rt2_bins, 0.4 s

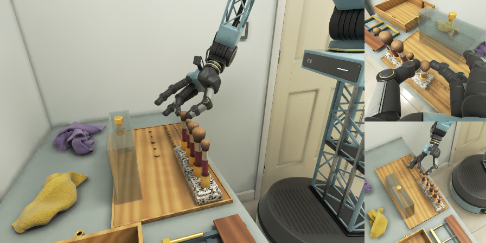R 703 235 172, 52 64 -56, 78 -63 0, 20, tips 0 -23 175, 30 94 176, 0 20 178, -30 95 176. Base. Camera 697 876 417, 2 -92 -40, -100 -1 -4

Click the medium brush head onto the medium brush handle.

0 128 128 131 128 128 128 225 128 115 132 128 128 128 128 148 136 128 128 128 128 128 128
